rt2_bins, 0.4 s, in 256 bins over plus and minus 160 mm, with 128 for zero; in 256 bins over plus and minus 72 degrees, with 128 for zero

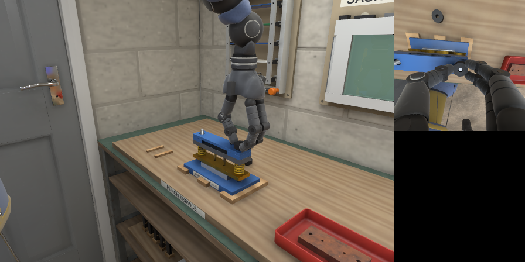R 748 2 922, -1 0 -100, 36 -93 0, 23, tips 0 -23 176, 15 21 178, -15 24 178. Camera 450 -556 1170, 29 90 -34, 95 -32 -2

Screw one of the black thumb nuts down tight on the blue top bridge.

0 129 128 128 128 128 51 240 128 128 128 128 128 128 128 128 128
